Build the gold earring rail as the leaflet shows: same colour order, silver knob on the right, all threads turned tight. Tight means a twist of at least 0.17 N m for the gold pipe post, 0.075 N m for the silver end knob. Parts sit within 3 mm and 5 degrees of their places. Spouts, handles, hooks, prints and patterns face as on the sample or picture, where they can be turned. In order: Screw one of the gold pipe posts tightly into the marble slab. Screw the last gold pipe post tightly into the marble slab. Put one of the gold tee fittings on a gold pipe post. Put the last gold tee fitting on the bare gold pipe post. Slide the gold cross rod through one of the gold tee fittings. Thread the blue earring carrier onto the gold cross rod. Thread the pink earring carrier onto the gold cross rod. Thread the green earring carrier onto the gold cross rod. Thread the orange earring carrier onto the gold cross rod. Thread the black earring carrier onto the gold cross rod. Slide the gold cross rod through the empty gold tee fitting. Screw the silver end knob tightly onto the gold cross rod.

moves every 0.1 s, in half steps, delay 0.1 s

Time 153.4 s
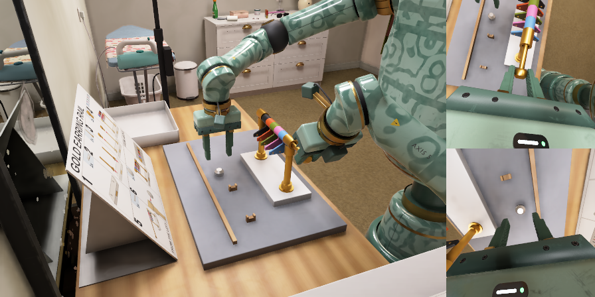C530 R495615438500600500405500469048e536552497 L542594401482581556595500531024e603574324

L499498506
L499498506
L499498506
L499500506
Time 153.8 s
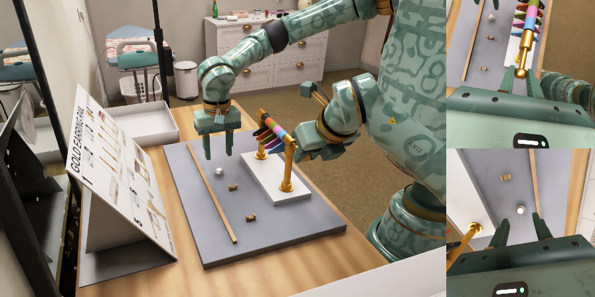C530 R495615438500600500405500469048e536552497 L542594402482581556595500531024e602574325

L499500506
L499498506
L499498506
L498498508
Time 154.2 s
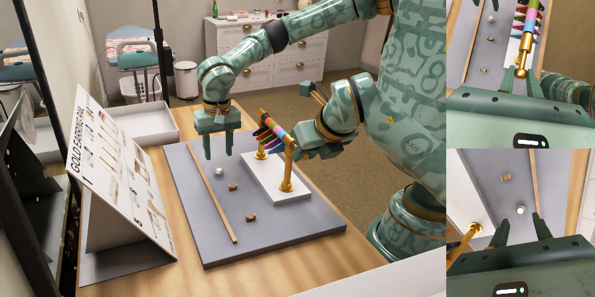C530 R495615438499600500405500469048e536552497 L541594403482581556595500531024e601574326

L498498508
L497498510
L497498510
L497498510
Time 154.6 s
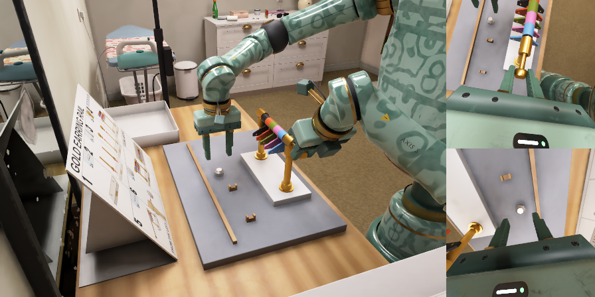C530 R495615438499600500405500469048e536552497 L541594405482581556595500531024e600574327

L497498510
L497498510
L497498510
L497498510
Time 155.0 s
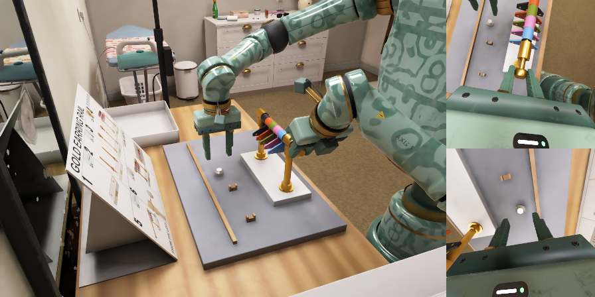C530 R495615438499600500405500469048e536552497 L540594407482581556595500531024e599574328

L497498510
L499498511
L499500511
L497500510
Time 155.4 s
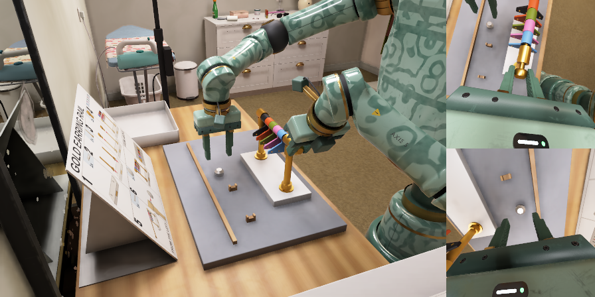C530 R495615438499600500405500469048e536552497 L539594409482581556595500531024e598574330

L498498508500500500500
L499498506
L499498506
L499498506
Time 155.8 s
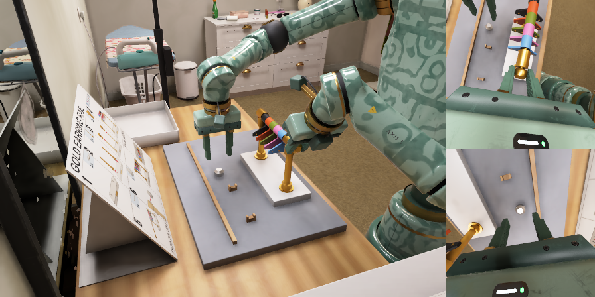C530 R495615438500600500405500469048e536552497 L539594411482581556595500531024e597574331

L499498506
L499498506
L500498500
hold
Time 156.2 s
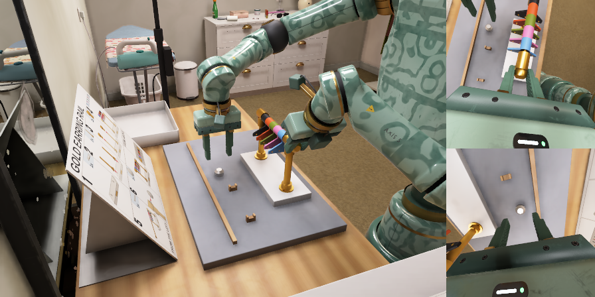C530 R495615437499600500405500469048e536552497 L539594412482581556595500531024e596574332

hold
hold
hold
L502500501
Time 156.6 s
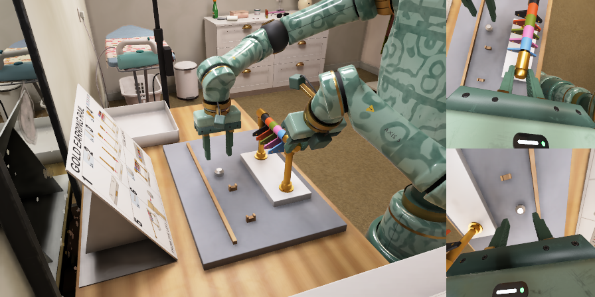C530 R495615438499600500405500469048e536552497 L539594412482581556595500531024e596574332

hold
R501512498
R501530498 L500498500
R503544499
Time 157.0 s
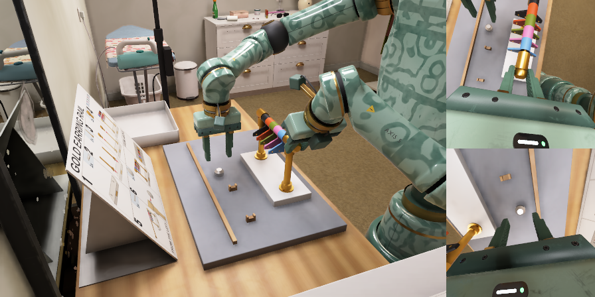C530 R495617437500600500405500469048e536552497 L539594412482581556595500531024e596574332

R503550499
R503546499
R500538500
R500524500
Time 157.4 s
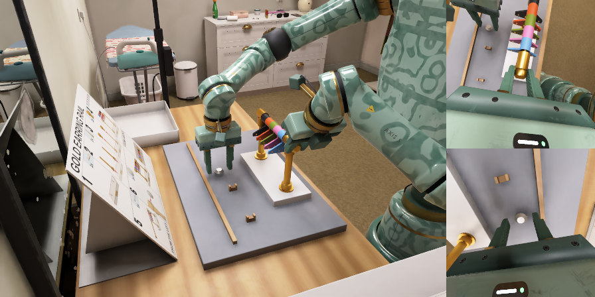C530 R495627437500600500405500469048e538557494 L539594412482581556595500531024e596574332

hold
hold
R500498500498500499473
hold
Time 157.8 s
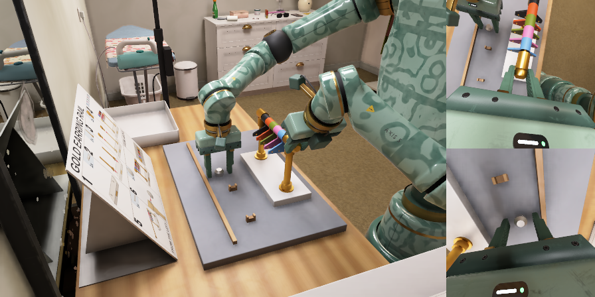C530 R495629437500600500405500469048e538558493 L539594412482581556595500531024e596574332

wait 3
R502500501500500500494
hold
hold
R502474501
R506448505494500499500
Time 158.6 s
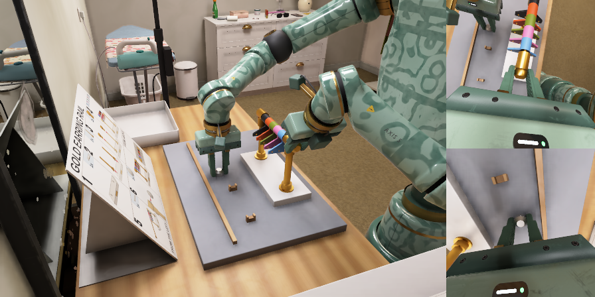C530 R495629437500600499405500469025e538558493 L539594412482581556595500531024e596574332

R516438521470496492500
R533442538446490483500
R538446550428488479500e567504614
R542450551419486479500
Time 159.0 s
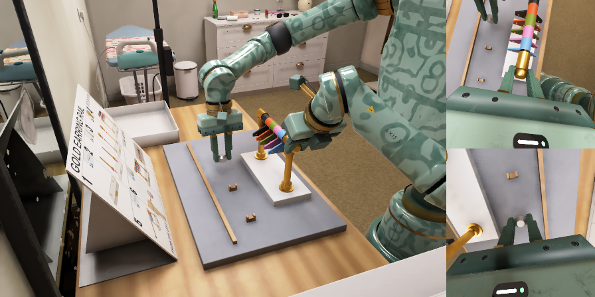C530 R498618441506598480406499466025e542555507 L539594411482581556595500531024e596574332

R541452553416488481500
R540450555415490483500
R541450558415492483500
R540448559414492485500
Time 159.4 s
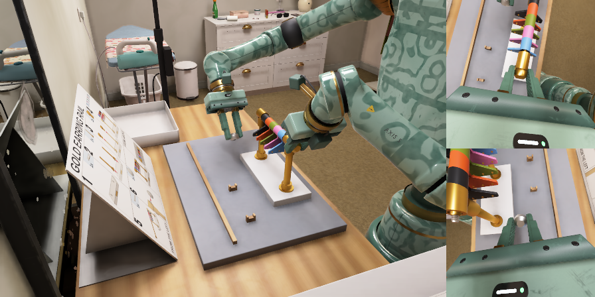C530 R507608452522570432409490460025e556555526 L539594412482581556595500531024e596574332

R539446561415494488500
R540446559418498489500
R541454540437500492500
R538468518461500494500
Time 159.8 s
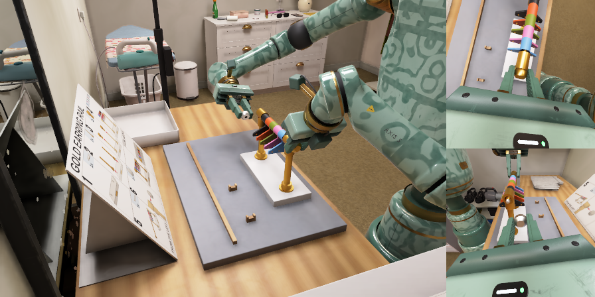C530 R515597465530518406409476466025e564558530 L539594412482581556595500531024e596574332

R524482505
R511494501494498499500
hold
R500500500
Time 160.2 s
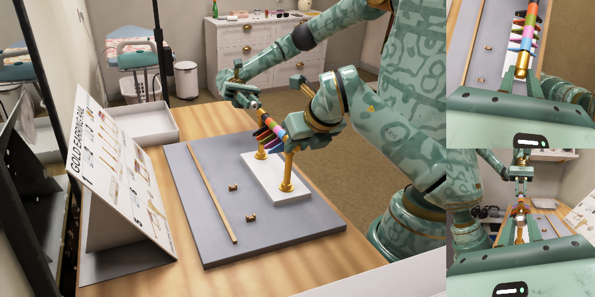C530 R520592467531500405408473470025e567559531 L539594412482581556595500531024e596574332

hold
R501500498
R505498485
R508498470
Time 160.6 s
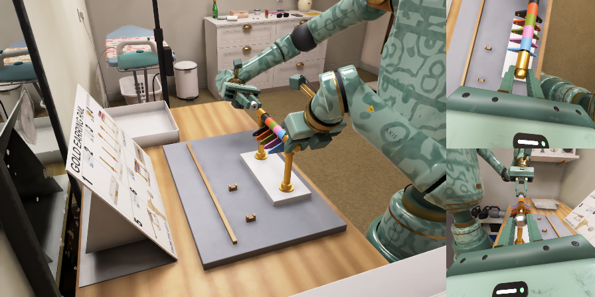C530 R520592467531500405408473470025e567560531 L539594412482581556595500531024e596574332

R509498471
R506498478
R503498488
R503500493
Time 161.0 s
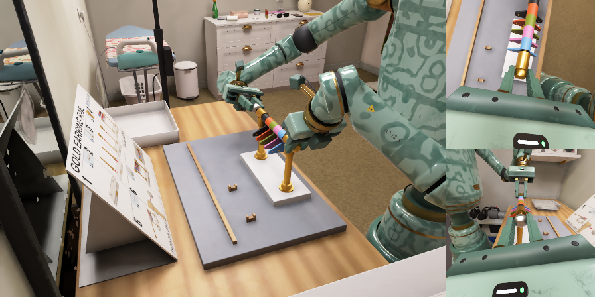C530 R522592462531500405409473470025e568561531 L539594412482581556595500531024e596574332

R503500493
R504500491
R504498491
R503498495
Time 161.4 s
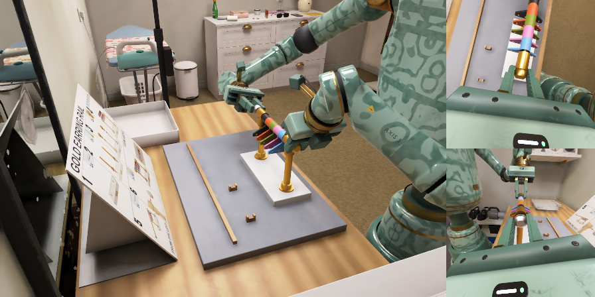C530 R522592460531500405408473470025e568561531 L539594412482581556595500531024e596574332

R501500498
R501500498
hold
hold
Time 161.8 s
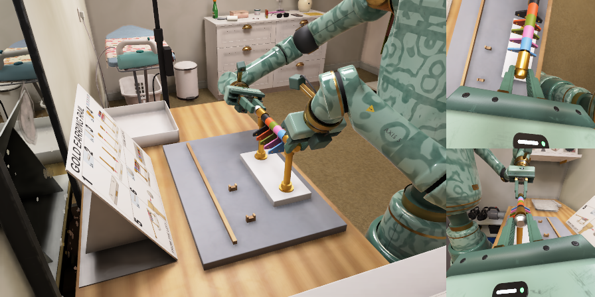C530 R523592459531500405408473470025e568561531 L539594412482581556595500531024e596574332

hold
R502500501514500453500
R502500501528500409500
R500498500535500390500
R501498498536500389500
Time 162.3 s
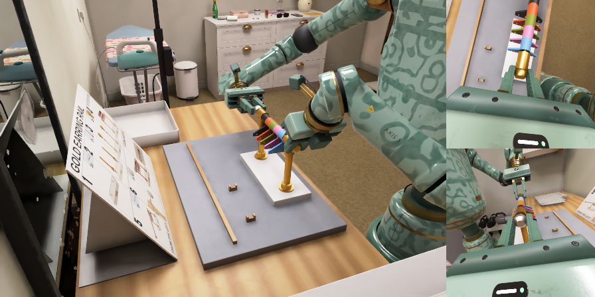C530 R523592459531499405405496469025e568560531 L539594412482581556595500531024e596574332

R501498498536500389500
R500500500536500389500
R500500500536500389500
R500500500536500389500
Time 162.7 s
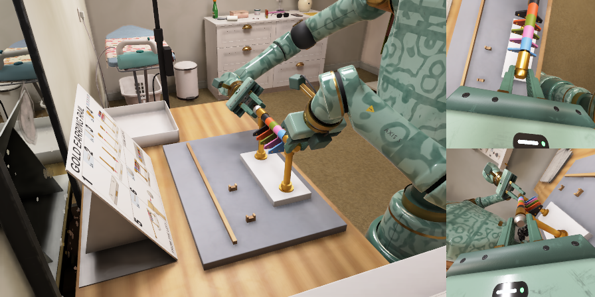C530 R523592459531499405442579480025e566558532 L539594412482581556595500531024e596574332

R502498501536500389500
R502498501536500389500
R502500501537500387500
R500500500536500389500
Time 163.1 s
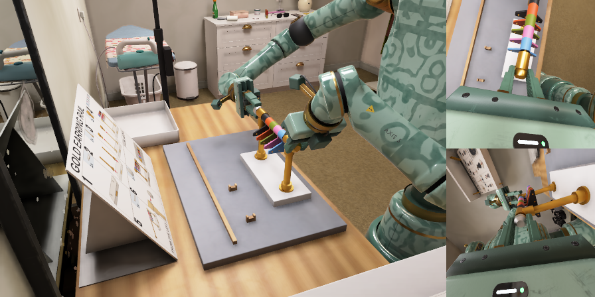C530 R523592459531499405519598505025e564555532 L539594412482581556595500531024e596574332

R500500500536500389500
R500498500536498389500
R502498501536498389500
R503498499536498389500
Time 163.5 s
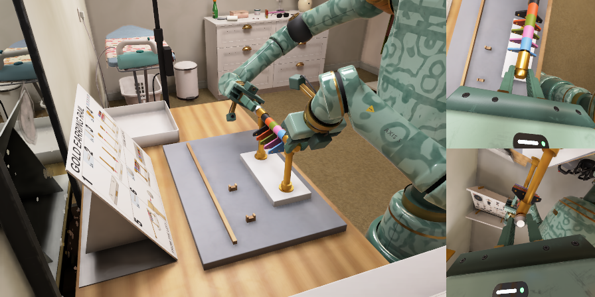C530 R523592459530499405583549526025e563553533 L539594412482581556595500531024e596574332

R503498499536500389500
R502500501534498388500
R502500501534498388500
R500498500535498386500
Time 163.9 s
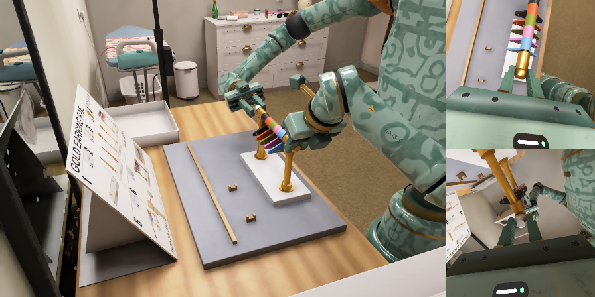C530 R523592459530500405590467529025e561550533 L539594412482581556595500531024e596574332

R502498501536498389500
R503498499534498388500
R503498499534500388500
R500498500534500388500
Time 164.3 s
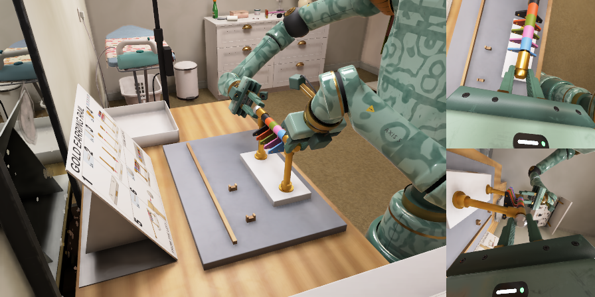C530 R523592459531500405534407511025e559548532 L539594412482581556595500531024e596574332

R500498500534500388500
R500498500534500388500
R500498500534500388500
R500498500533500396500
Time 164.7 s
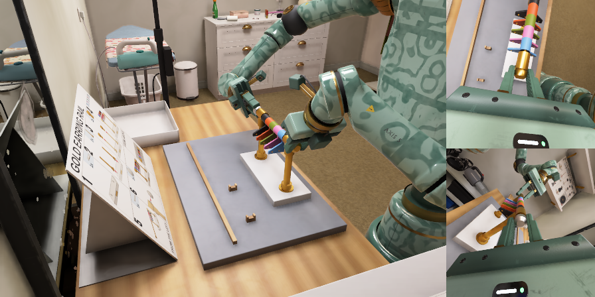C530 R523592459531500405456411486025e558547532 L539594412482581556595500531024e596574332

R500498500521500433500
hold
R502500501500502496500
hold
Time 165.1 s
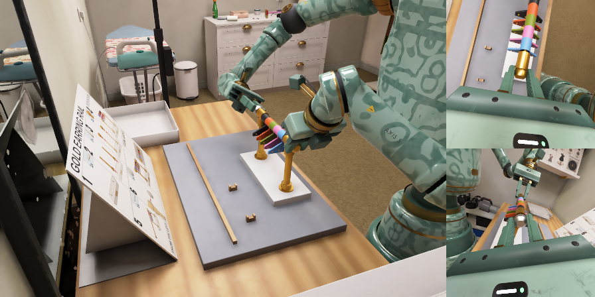C530 R523592459531500405419447474025e557545532 L539594412482581556595500531024e596574332

hold
R500498500486500547510
R500498500471500593500e502502501
R500500500464500611500
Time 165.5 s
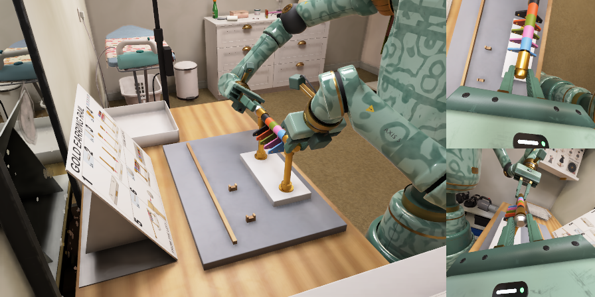C530 R523592459531500405426437476025e557546532 L539594412482581556595500531024e596574332

R500500500463500613500
R503500499464500616500
R503498499464502616500
R502498501463500613500
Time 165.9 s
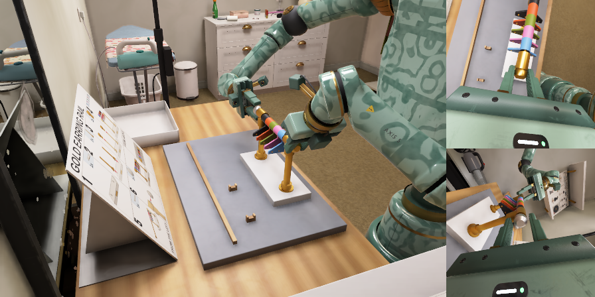C530 R523592459531500405498400500035e558547532 L539594412482581556595500531024e596574332

R500500500464500616500
R500500500464500616500
R503500499465500614500
R503498499463500613500
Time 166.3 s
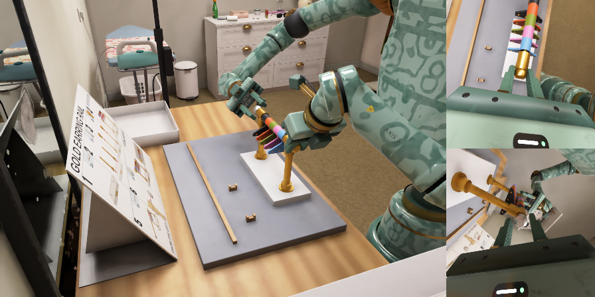C530 R523592459531500405565427521035e560549533 L539594412482581556595500531024e596574332

R501498498463500613500
R500500500465500614500
R500500500464500616500
R502500501464500616500
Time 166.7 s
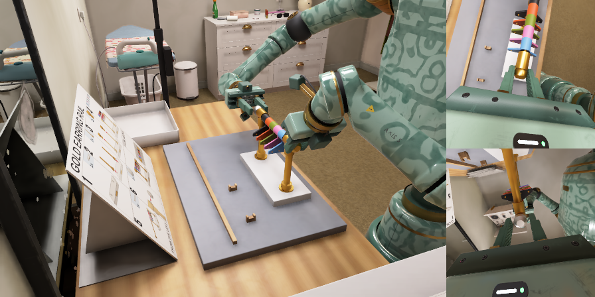C530 R523592459531500405594515530035e562552533 L539594412482581556595500531024e596574332

R500498500463500613500
R500498500463500613500e505508498
R500500500464502616500
R500500500465502614500
